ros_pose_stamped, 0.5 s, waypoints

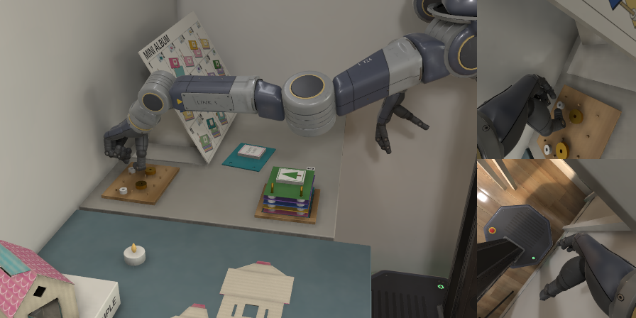R 102 -169 762, -65 4 -76, 76 7 -64, 96, tips 15 -12 123, 21 106 124, 4 106 125, -13 107 122, -28 104 102. L 736 251 819, 7 11 -99, -84 55 0, 12, tips 17 -28 106, 17 -66 107, 6 -44 74, -10 -40 66, -22 -39 59. Base. Camera 273 1249 1401, 19 -87 -46, -98 -21 0
right_pose: {position: {x: 0.1023, y: -0.1689, z: 0.7616}, orientation: {x: -0.644, y: -0.682, z: 0.220, w: 0.267}}
right_gripper: {position: 0.0960}
right_thumb: {thumb_x: 0.0149, thumb_y: -0.0120, thumb_z: 0.1231}
right_index: {index_x: 0.0211, index_y: 0.1057, index_z: 0.1242}
right_middle: {middle_x: 0.0039, middle_y: 0.1063, middle_z: 0.1253}
right_ring: {ring_x: -0.0125, ring_y: 0.1067, ring_z: 0.1216}
right_little: {little_x: -0.0282, little_y: 0.1044, little_z: 0.1022}
left_pose: {position: {x: 0.7364, y: 0.2515, z: 0.8190}, orientation: {x: -0.475, y: 0.878, z: 0.034, w: 0.058}}
left_gripper: {position: 0.0117}
left_thumb: {thumb_x: 0.0170, thumb_y: -0.0282, thumb_z: 0.1060}
left_index: {index_x: 0.0174, index_y: -0.0662, index_z: 0.1075}
left_middle: {middle_x: 0.0063, middle_y: -0.0436, middle_z: 0.0740}
left_ring: {ring_x: -0.0100, ring_y: -0.0402, ring_z: 0.0660}
left_little: {little_x: -0.0217, little_y: -0.0393, little_z: 0.0594}
base: {forward: 0.0000, left: 0.0000, turn_left: 0.000}

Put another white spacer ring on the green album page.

right_pose: {position: {x: 0.1022, y: -0.1690, z: 0.7610}, orientation: {x: -0.644, y: -0.682, z: 0.220, w: 0.266}}
left_pose: {position: {x: 0.7375, y: 0.2520, z: 0.8040}, orientation: {x: -0.474, y: 0.878, z: 0.034, w: 0.057}}
left_gripper: {position: 0.0115}
left_thumb: {thumb_x: 0.0170, thumb_y: -0.0290, thumb_z: 0.1059}
left_index: {index_x: 0.0180, index_y: -0.0663, index_z: 0.1072}
left_middle: {middle_x: 0.0065, middle_y: -0.0435, middle_z: 0.0733}
left_ring: {ring_x: -0.0098, ring_y: -0.0408, ring_z: 0.0662}
left_little: {little_x: -0.0207, little_y: -0.0388, little_z: 0.0597}
base: {forward: -0.0010, left: 0.0000, turn_left: 0.000}
